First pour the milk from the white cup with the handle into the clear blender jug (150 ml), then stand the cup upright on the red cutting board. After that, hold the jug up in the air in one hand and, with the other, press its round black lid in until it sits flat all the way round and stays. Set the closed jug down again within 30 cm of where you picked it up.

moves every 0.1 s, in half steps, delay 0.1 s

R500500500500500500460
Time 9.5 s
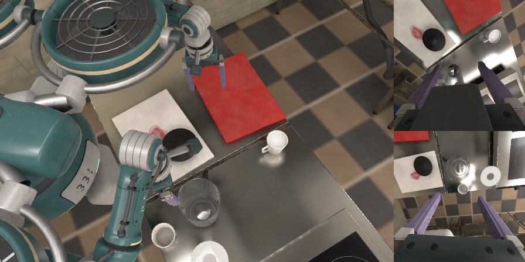C563 R471679302505600508528507404080e448644251 L493699382507599492600492498080e439643413

R502502504501506502500 L504502500502504499500
R503502510504514503500e499486498 L511506499505508497500
R507504517506524506500e499482503 L520508499508514494500
R509504520506532508500e500484509 L528512497511518492500
R509504525508536507500e501490511 L533514498513522491500e524540485
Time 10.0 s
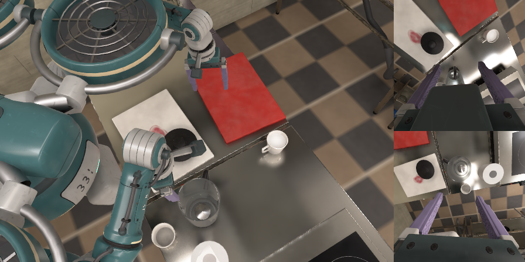C563 R472680305502599511513510401062e448641252 L496701382510599496599489489080e442650411

R509504525508538507500e501492511 L535514497515524490500e523532483
R509504525508538507500e502496512 L533514498515524490500
R509506525509538509500 L534516496515524490500
R510504527508536507500 L535514497513522491500
R510504527508536507500 L535514497513522491500
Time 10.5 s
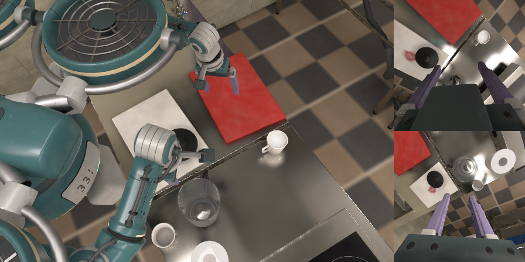C563 R474680310500599517483516403040e448640255 L504704381518598505594484469080e447656408

R510506524508538507500 L535514497514524488500
R510504524509536509500 L534514496514524488500
R510504524507536510500 L534514496514524488500
R509504525506536508500 L535514497513522491500
R509504525508538507500 L535514497513522491500
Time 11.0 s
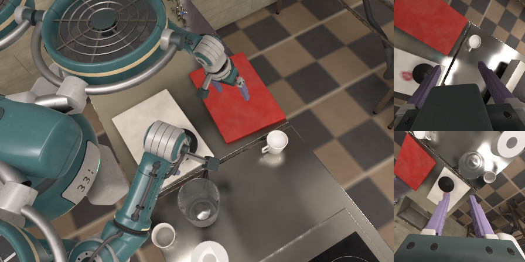C563 R477682317499597523449520416040e448642259 L514708380529595512583482447080e451662404

R510504524508538507500 L534514496513524491500
R511504526508536507500 L534512496514524488500
R511506526506536508500 L534512496514524488500
R510506524508536507500 L534514496515522490500
R510506524508536507500 L536514495515522490500
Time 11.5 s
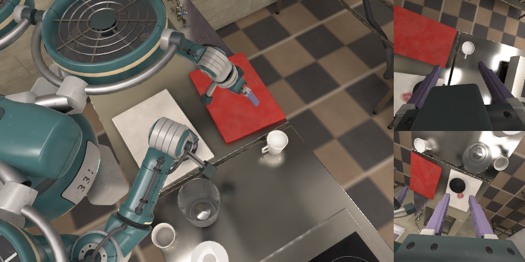C563 R479683324502595530424520439040e449644262 L522712379540590517568483429080e453665401

R510504524508536507500 L535512493513524491500
R511504526507536510500 L534512496513524491500
R511504526509538509500 L534514496512524489500
R511504526508538507500 L534514496514524488500
R510504524508538507500 L534514496515522490500
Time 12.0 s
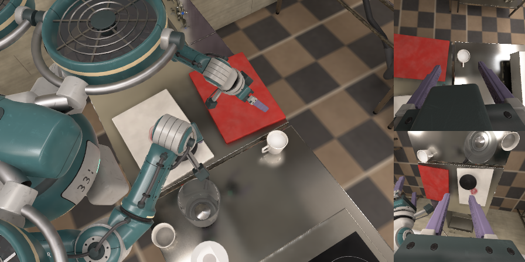C563 R482684329505594535408518465040e449645265 L530715378550585517553486416080e455667399

R512504523506536508500 L535512493515522490500
R512504523508536507500 L535512493512524489500
R512504523508536507500e500496509 L533512494512524489500
R510504524508536507500 L533512494513522491500
R512504523507536510500 L533512494513522491500
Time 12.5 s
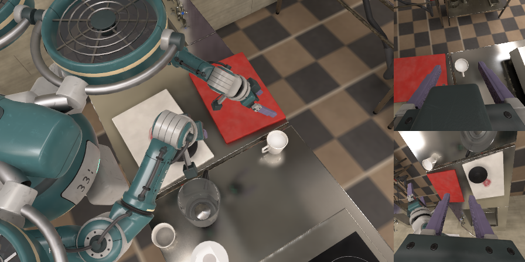C563 R485685336511591539401512500040e448645268 L539718376561578516532494405080e456669396

R511506521506534508500 L531512495513522491500
R509504518506530506500 L523508497510518493500
R507502512504518503500 L514504497506510494500
R503500505503508501500
R501500502
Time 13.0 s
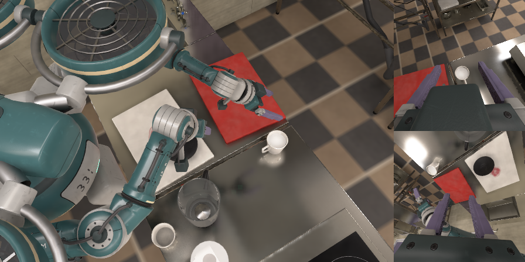C563 R487686339515591540402507521040e448646271 L545720375567573514520500402080e456671394

hold
hold
L500502500
R500506500 L500506500
R500514500e500514500 L500514500e501510502
R500524500e500526500 L500524500e501522502
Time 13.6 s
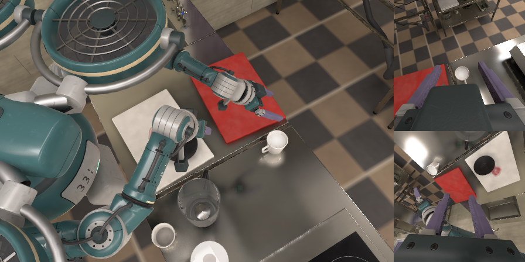C563 R487687340515590540402507520040e448647271 L545721375567573514520500402080e456671394

R500534500e500536500 L500534500e501534502
R500542500e500542500 L500542500e500542500
R500552500e500550500 L500552500e499548498
R500556500e499552498 L500556500e499550498
R500554500e499550498 L500554500e499548498
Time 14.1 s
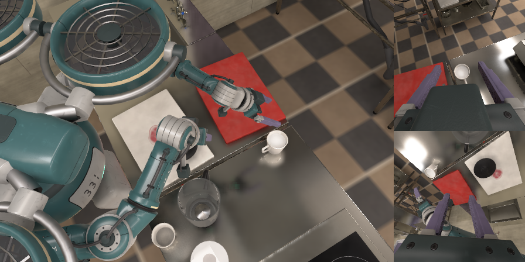C563 R487699340515590540402507520040e448658271 L545733375567573514520500402080e456682394

R499546498e500544500 L500546500e500546500
R500544500e500544500 L500544500e500544500
R500542500e500544500 L500542500e500544500
R500544500e500544500 L500544500e500544500
R500546500e500546500 L500546500e500546500
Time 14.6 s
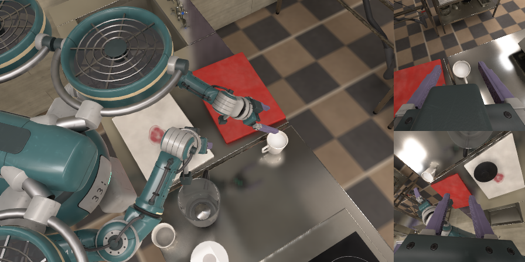C563 R487710340515590540402507520040e448669271 L545744375567573514520500402080e456693394

R500546500e500546500 L499546498e500546500
R500544500e500544500 L500544500e500544500
R500544500e500544500 L500544500e500544500
R500540500e500542500 L500542500e500542500
R500538500e500540500 L500540500e500542500
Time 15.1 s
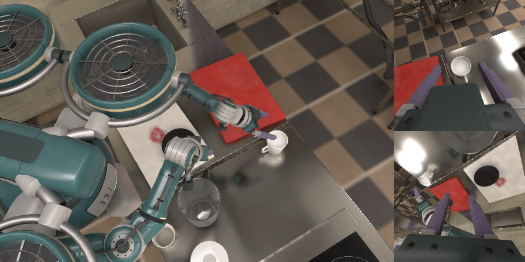C563 R487721340515590540402507520040e448679271 L545755375567573514520500402080e457703394

R500542500e500542500 L500542500e500542500
R500542500e500542500 L500542500e500542500
R500544500e500544500 L500542500e500542500
R500544500e500542500 L500542500e500542500
R500544500e500542500 L500544500e500544500
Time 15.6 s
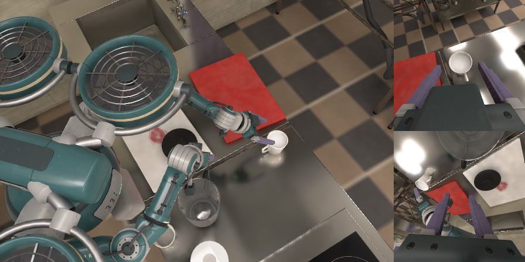C563 R487732340515590540402507520040e448692271 L545766375567573514520500402080e456715394

R500542500e500544500 L500544500e500544500
R500542500e500544500 L500542500e500544500
R500542500e500544500 L500542500e500542500
R500540500e500540500 L500542500e500542500
R500540500e500542500 L500542500e501542502
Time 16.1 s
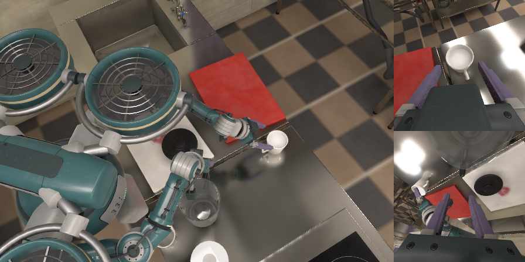C563 R487743340515590540402507520040e448702271 L545777375567573514520500402080e457726394

R500536500e500540500 L500536500e499542503
R500528500e501534502 L500528500e500536504
R500518500 L500516500e501522502
L500506500
hold
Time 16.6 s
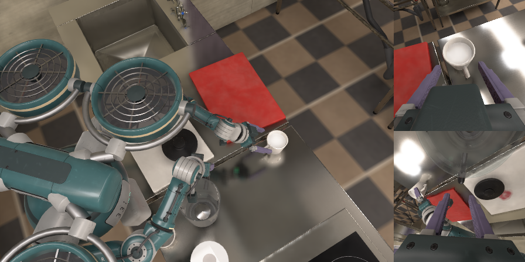C563 R487749340515590540402507520040e448709271 L545783375567573514520500402080e457733395

hold
hold
hold
R502516499500502500500 L513514502
R502532499 L524528503
R502546499501504502500 L536540504
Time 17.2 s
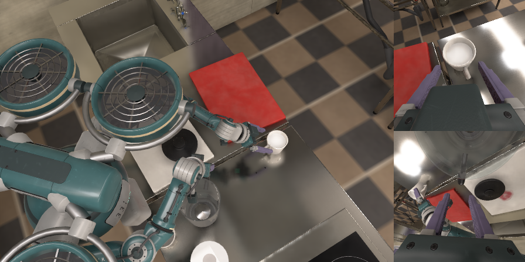C563 R487751340515590540403507521040e448709271 L546785376567573514520500402080e457734394

R502550499 L540546506
R502548499500502500500 L538544507
R501542497 L535538506500502500500
R500534500 L528530506
R500526500500502500500 L520522503
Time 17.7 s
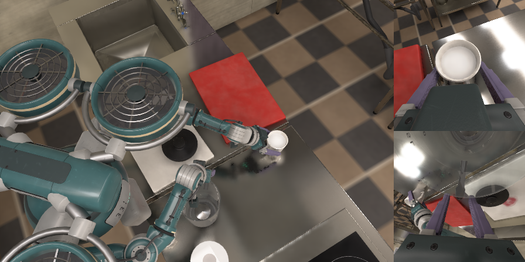C563 R487763339516590540403507523040e447717270 L556796377567573513519500402080e463737381

R498516501 L511514503
hold
hold
hold
R500500500500500500460 L500500500500500500460
L500500500500500500460
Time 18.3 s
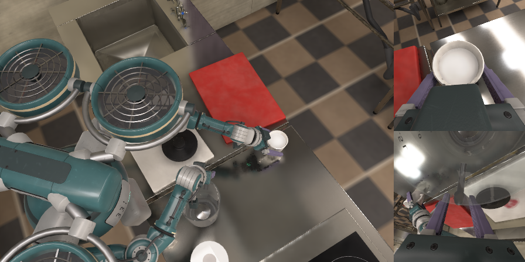C563 R487765339516590540403507524040e447718269 L557797378567573513519500402080e465737379

L500500500500500500460
L500500500500498500460
L499500498500500500460
L499500498500500500490
L500500500500500500490
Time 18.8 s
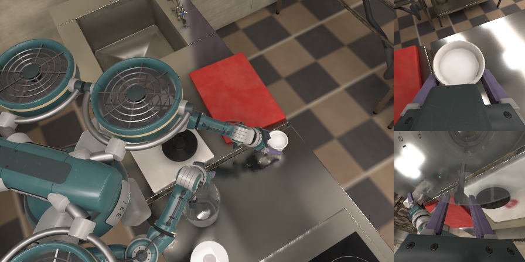C563 R487765339516590540403507524039e447718269 L557797378567573513520500402070e465737379

L500500500500500500490
hold
hold
hold
hold
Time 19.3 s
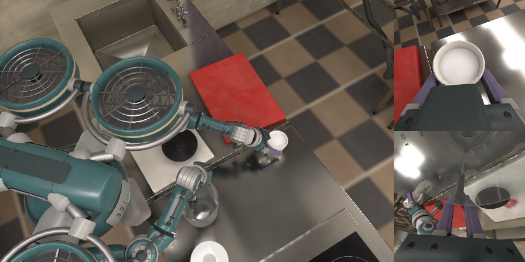C563 R487765339516590540403506523018e447718270 L557797378567573513520500402070e465737379

hold
hold
R496500500500492500500 L500492500
R488500502500484500500 L500482500
R479500502499476498500 L501468497500504500500
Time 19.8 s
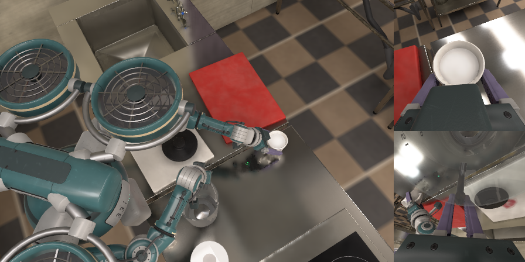C563 R486765339514590541402506520018e447718270 L557797377567573513520500402070e464737379

R472502503499470498500 L499458494500508500500
R469502501499464498500 L490458485500516500500
R466502500499462498500 L484462479499524498500
R466502495499462498500 L480474475500530500500
R466502495499462498500 L480482472500532500500
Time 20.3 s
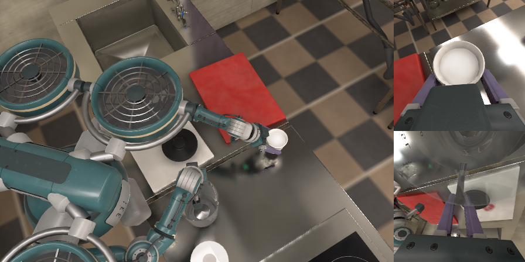C563 R479765340502590543401506492018e447719268 L555788374568573505507500400070e462735386

R466502491499460498500 L480484472500532500500
R466502491499460498500 L479486473500532500500
R467502488499460498500 L479484473500532500500
R467502486500460500500 L480484472500532500500
R468500483502460499500 L480484472500532500500
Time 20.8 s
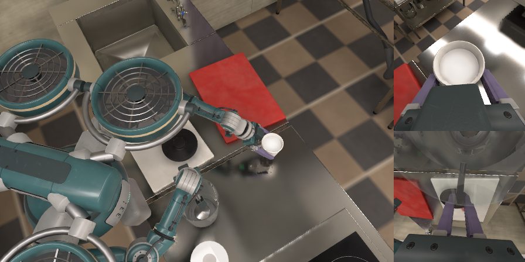C563 R470765338488590541409506459018e447720268 L549784367567573486479500402070e458732394

R472502481501462497500 L480486475498530501500
R473502478499462498500 L478486476498530501500
R474502477499460498500 L480484475499532498500
R475500475502460499500e502494490 L479484473499532498500
R477500474502462499500 L477484474500530500500
